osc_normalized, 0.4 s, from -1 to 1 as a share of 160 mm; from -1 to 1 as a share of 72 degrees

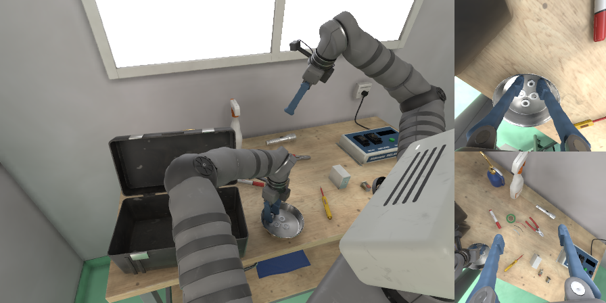R 466 -431 378, 42 -19 -89, 21 -93 29, 124. L 361 -209 30, 0 0 -100, 11 -99 0, 29. Camera 86 247 726, 59 -52 -62, -68 -73 -2

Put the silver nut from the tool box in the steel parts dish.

[0.000, 0.000, 0.000, 0.000, 0.000, 0.000, -1.00, 0.000, 0.100, 0.471, 0.000, 0.000, 0.000, 0.52]
